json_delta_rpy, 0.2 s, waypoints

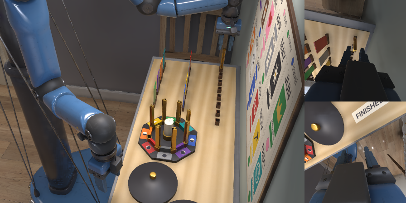R 309 -410 116, 0 0 -100, -34 -94 0, 54. L 620 288 144, 0 0 -100, 100 -1 0, 28. Base. Camera 544 -963 989, -13 71 -69, 98 18 0

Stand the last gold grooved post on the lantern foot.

{"right": {"position": {"x": -0.4, "y": 0.3, "z": 0.4}}, "left": {"position": {"x": -1.0, "y": 0.8, "z": -33.3}, "rotation": {"roll": 0.2, "pitch": -0.2, "yaw": -0.1}}, "base": {"forward": 0.2, "left": -0.1, "turn_left": 0.0}}
